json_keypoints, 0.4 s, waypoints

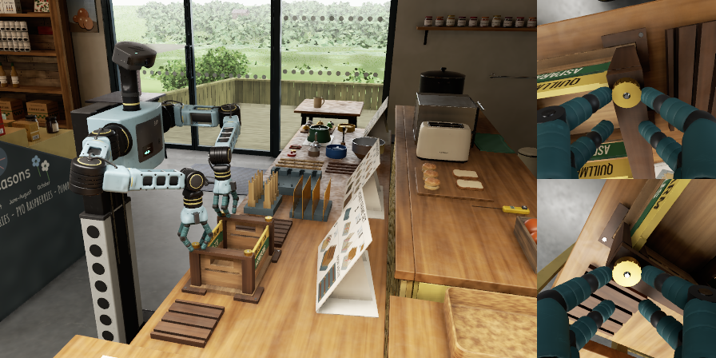R 410 -302 953, 5 -7 -100, 84 55 0, 24, tips 19 -20 131, 19 20 131, -19 20 131, -19 -20 131. L 424 -31 951, 8 -2 -100, 20 98 0, 23, tips 18 19 132, 19 -20 131, -19 -21 132, -19 20 131. Base. Camera 949 -1544 1676, -22 91 -35, 97 24 0
{"right": {"points": [404.5, -293.9, 1072.2, 391.7, -314.6, 952.6, 428.9, -290.3, 952.7], "thumb": [18.6, -20.1, 130.7], "index": [18.6, 20.5, 131.3], "middle": [-18.6, 19.5, 131.2], "ring": [-18.6, -19.5, 131.2]}, "left": {"points": [413.6, -28.6, 1070.6, 428.1, -9.6, 951.0, 419.6, -51.7, 951.0], "thumb": [18.4, 19.3, 131.7], "index": [18.6, -19.9, 131.3], "middle": [-18.6, -20.6, 131.6], "ring": [-18.6, 20.0, 131.5]}, "base": [0.0, 0.0, 0.000]}

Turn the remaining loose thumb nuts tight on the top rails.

{"right": {"points": [398.5, -295.2, 1072.0, 383.4, -302.2, 952.5, 409.2, -308.1, 952.5], "thumb": [18.6, -15.3, 128.9], "index": [18.6, 11.2, 128.4], "middle": [-18.6, 11.0, 128.1], "ring": [-18.6, -11.0, 128.2]}, "left": {"points": [410.1, -34.4, 1070.8, 426.6, -35.9, 951.2, 403.8, -50.4, 951.3], "thumb": [18.5, 12.7, 129.1], "index": [18.6, -11.6, 128.4], "middle": [-18.6, -11.8, 128.5], "ring": [-18.6, 11.2, 128.4]}, "base": [-0.1, 0.0, -0.001]}
